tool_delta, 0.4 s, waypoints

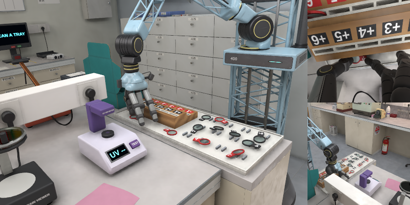R -99 393 943, 0 100 -1, 53 -1 -85, 32, tips 0 -28 176, 30 110 168, 0 28 179, -30 112 167. Camera 430, -2 35 94, 100 5 0

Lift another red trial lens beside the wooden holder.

R501501479500500500485t500505498i500491506m500491497r500488506
